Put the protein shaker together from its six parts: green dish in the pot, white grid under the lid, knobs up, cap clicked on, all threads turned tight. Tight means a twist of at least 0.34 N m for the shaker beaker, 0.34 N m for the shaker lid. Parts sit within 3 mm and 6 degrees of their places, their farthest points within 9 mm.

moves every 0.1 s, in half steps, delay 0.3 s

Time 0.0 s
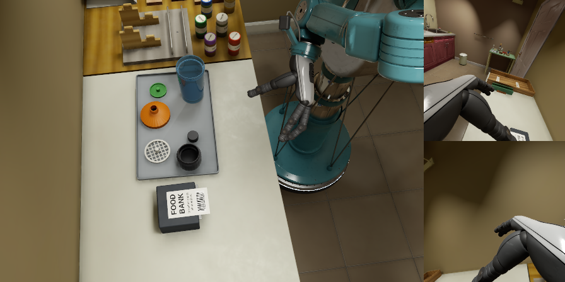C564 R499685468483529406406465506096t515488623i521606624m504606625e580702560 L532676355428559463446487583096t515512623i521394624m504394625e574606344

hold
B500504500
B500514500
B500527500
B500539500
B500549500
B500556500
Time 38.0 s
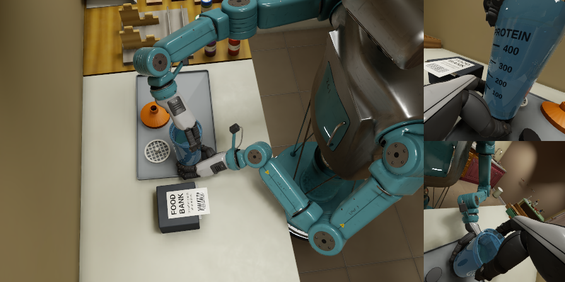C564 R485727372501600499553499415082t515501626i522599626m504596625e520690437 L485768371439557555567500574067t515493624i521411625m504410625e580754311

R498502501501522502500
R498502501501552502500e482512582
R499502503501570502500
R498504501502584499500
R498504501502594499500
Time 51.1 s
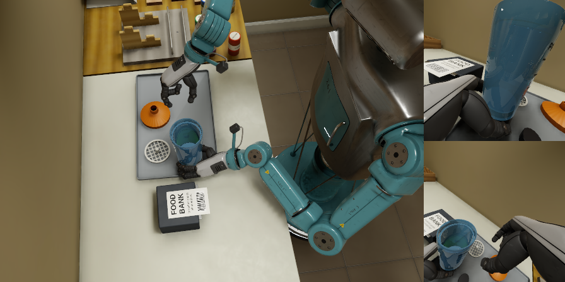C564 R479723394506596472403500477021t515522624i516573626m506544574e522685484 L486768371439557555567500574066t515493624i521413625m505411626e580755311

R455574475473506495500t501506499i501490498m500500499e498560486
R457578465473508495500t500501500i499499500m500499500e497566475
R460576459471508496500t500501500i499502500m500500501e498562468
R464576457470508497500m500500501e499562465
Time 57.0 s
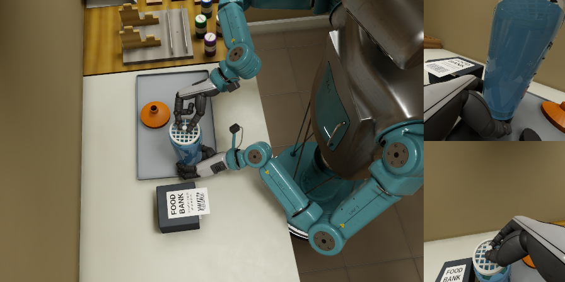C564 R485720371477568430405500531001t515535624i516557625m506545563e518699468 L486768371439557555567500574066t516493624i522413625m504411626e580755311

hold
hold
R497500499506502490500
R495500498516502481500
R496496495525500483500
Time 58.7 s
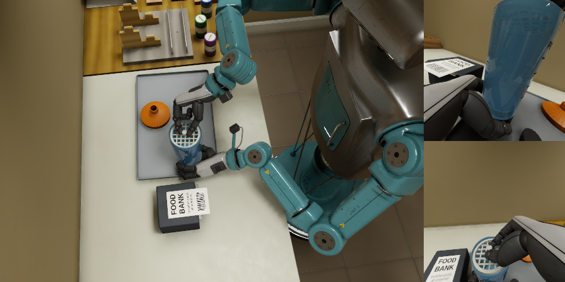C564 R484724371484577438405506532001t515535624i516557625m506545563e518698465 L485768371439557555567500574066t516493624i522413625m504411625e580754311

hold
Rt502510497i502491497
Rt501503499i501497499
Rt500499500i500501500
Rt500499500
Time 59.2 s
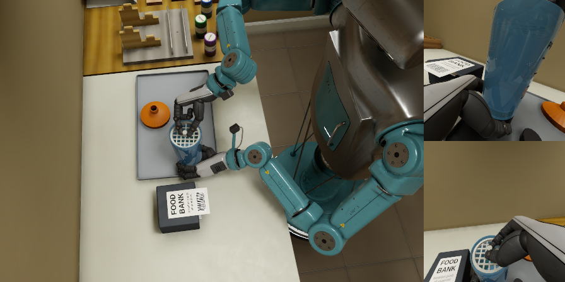C564 R484724371483575436405506532001t515535624i516557625m506545563e518698466 L485768371439557555567500574066t516493624i522413625m504411625e580754311

Rt500498500i499502500
Rt500498500i499502500
Rt500496500i499505500m500500502 Lt503456490i498529496m501515498
Rm500501504
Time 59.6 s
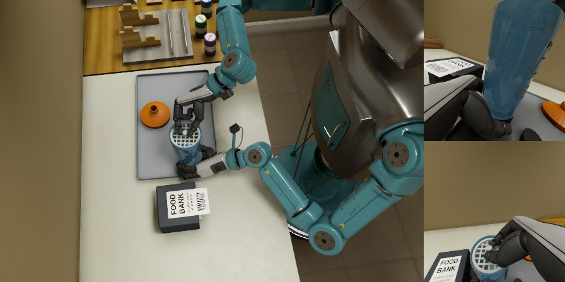C564 R484725371483575436405506532004t515533624i516559626m506545563e518698466 L485768371439557555567500574066t516493624i522413625m504411625e580754311

Rt500498500m500500505
Rm500498508
R500498500m500498506
R500484500m500500503
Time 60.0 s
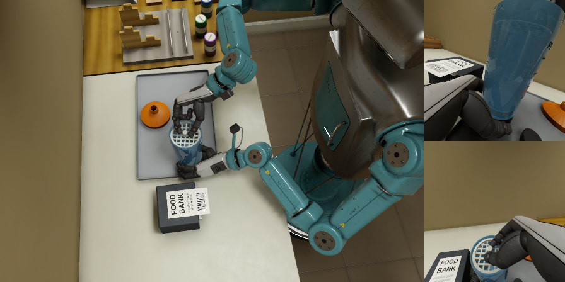C564 R484724371483575436405506532010t515530624i515563626m507545566e518698466 L485768371439557555567500574066t516493624i522413625m505411625e580754311

R500468500m500500502
R500464500m500500502 L501504502498500501500
R500468500 L501506502497500504500
R498480501
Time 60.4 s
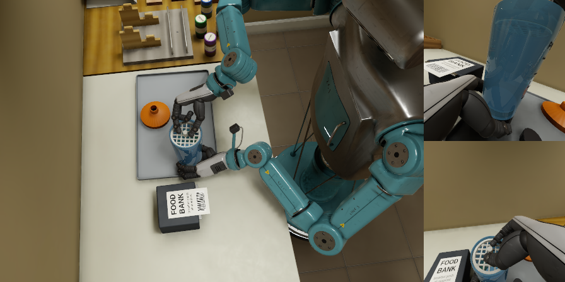C564 R485722371483575436405506532010t515529624i515564626m507544572e518697466 L485768371439557555567500574066t516493624i522413625m505411625e580754311

L500504500500500500500
hold
R500500500
hold
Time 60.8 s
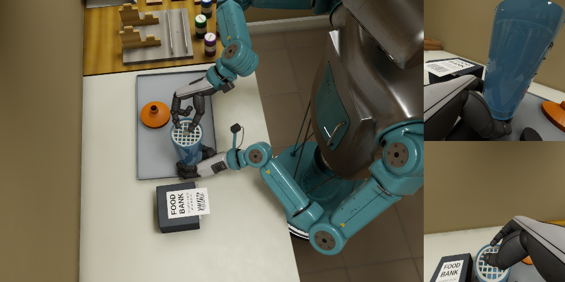C564 R485717371483575436405506532009t515529624i515564626m507543574e518694465 L486769371438557554567503574066t516493624i522413625m505411625e581755311

Rt500496501i500506501m499500505
Rt500484502i499520502m499502520
Rt500469501i502530501m497522542
Rt501465498i506533497m497555545
Rt501473497i506523497m497554530
Ri504513497m501541509
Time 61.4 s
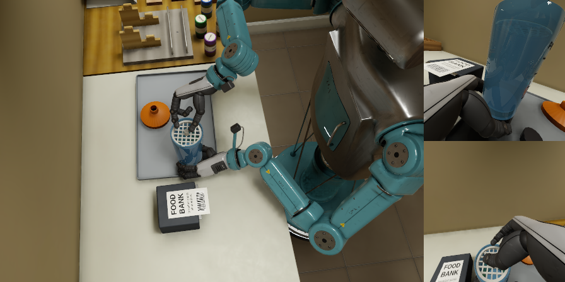C564 R485716371483575436405506532025t515520626i515577628m506543587e518694465 L486769371438557554567503574066t516493624i522413625m505411625e580755311

Rm501519500
hold
hold
hold
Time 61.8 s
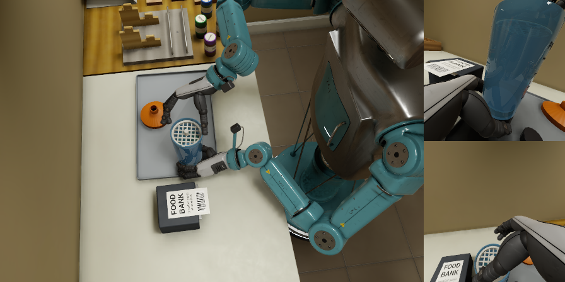C564 R485717371483575436405506532096t516489623i521606624m503601626e518694465 L486769371438557554567503574066t516493624i522413625m505411625e580755311

R495478503504490500500
R490456507510480497500e501462515
R483458519513478498500
R476476529513478498500
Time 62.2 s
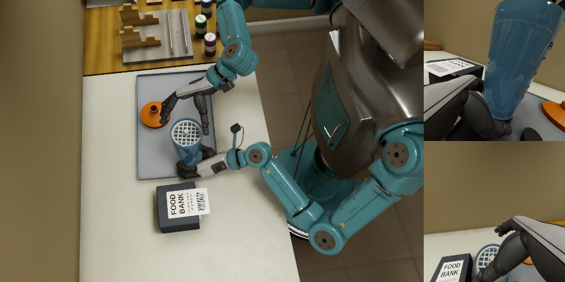C564 R485716371484575436405506531096t516488623i521606624m504606625e518693466 L486769371438557554567503574066t516493624i522413625m505411625e580755311

R466504541515474499500
R459526548520470499500
R457544549520468499500
R462550545521466501500
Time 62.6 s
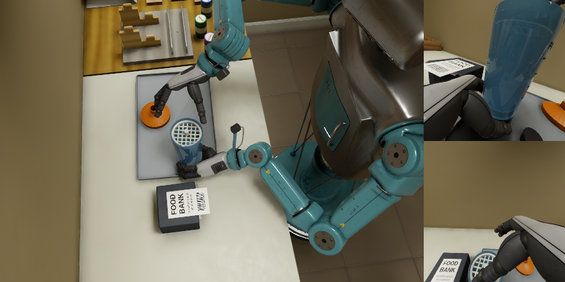C564 R481709376495581441401505515096t516488623i521606624m504606625e519688472 L486769371438557554567503574066t516493624i522413625m505411625e580755311

R463554544521466503500
R465556543520466504500
R468560540519468507500
R470562539520468508500
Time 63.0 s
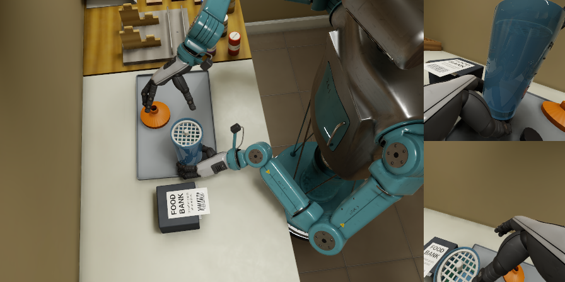C564 R473719387507589454400504492096t516488623i521606624m504606625e520692478 L486769371438557554567503574066t516493624i522413625m505411625e580755311

R469562537520466508500e503514505
R471564536520466508500e501514502
R473566535519468511500e499518498
R473568533517468512500
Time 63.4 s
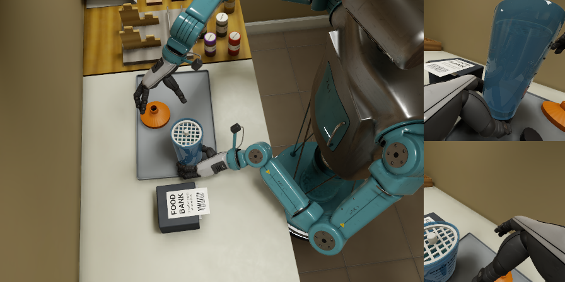C564 R466732396512595470405502468096t516488623i521606624m504606625e521696481 L486769371438557554567503574066t516493624i522413625m505411625e580755311

R475568532517466512500
R477568531516466515500
R480570527516466515500
R483570524513468514500
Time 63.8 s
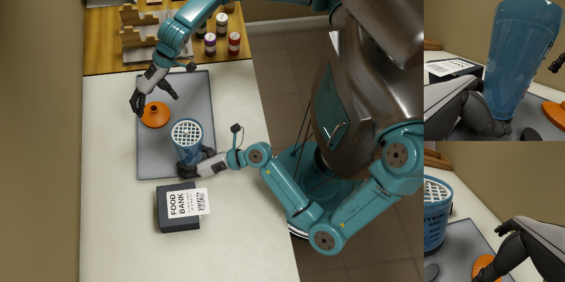C564 R460746404511598485415501447096t516488623i521606624m504606625e521701480 L486769371438557554567503574066t516493624i522413625m505411625e580755311

R487560515511476513500
R493546508507484510500 L501504502
R497526504
hold
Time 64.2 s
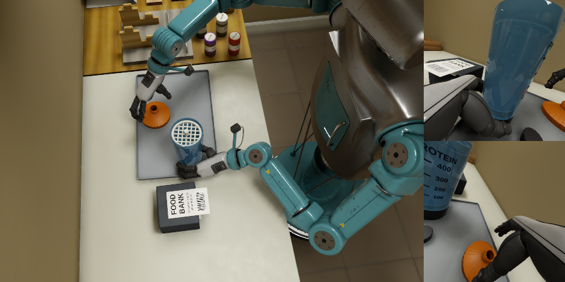C564 R456761410503600497430500428096t516488623i521606624m504606625e522707479 L486769371438557554567503574066t516493624i522413625m505411625e580755311

hold
hold
hold
R500510500
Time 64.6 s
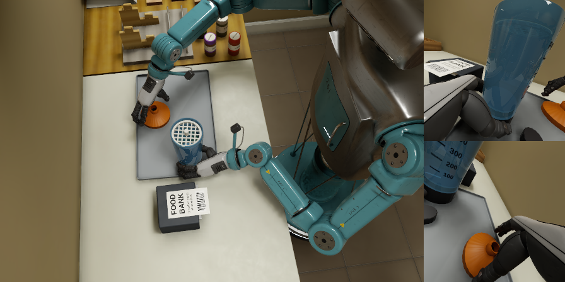C564 R455765411500600499434500425096t516488623i521606624m504606625e522709479 L486769371438557553567503574066t516493624i522413625m505411625e580755311

R500522500
R502528499
R500524500
R501514502
hold
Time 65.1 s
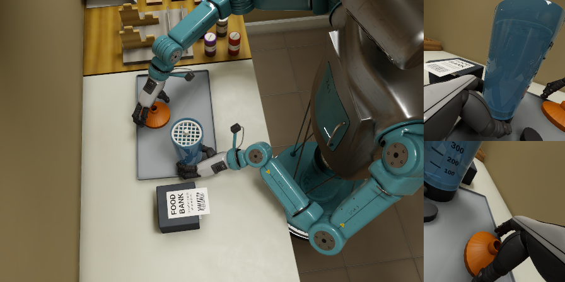C564 R456769411500600499434499425096t516488623i521606624m504606625e523711478 L486769371438557553567503574066t516493624i522413625m505411625e580755311

R500502500
hold
Rt499507501i500497501m500497500
Rt499510501i500495501m500495500
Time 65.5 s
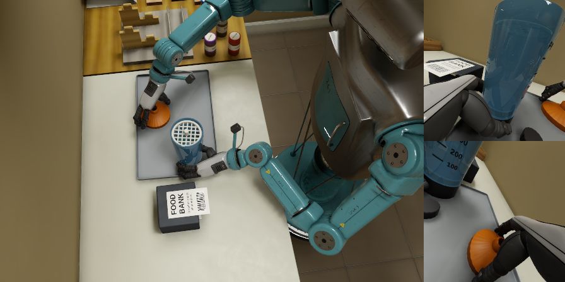C564 R456771411500600499434499425096t516488623i521606624m504606625e523712478 L486769371438557553567503574066t516493624i522413625m505411625e580755311

hold
Rt500501501i500498501m500495500
Rt500504501i500497501m500499500
Rt501520502i500486503m500495501
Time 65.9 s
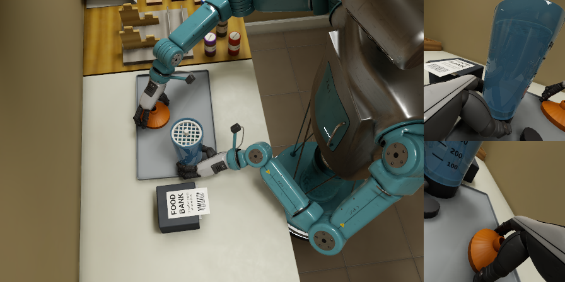C564 R456771411500600499434500425093t515495624i521603625m504603625e523712478 L486769371438557553567503574066t516493624i522413625m505411625e580755311

Rt502538499i500476503m500490500
Rt502549495i499468502m500484500
R498498501t502547495
R498484501m501484500e496486502
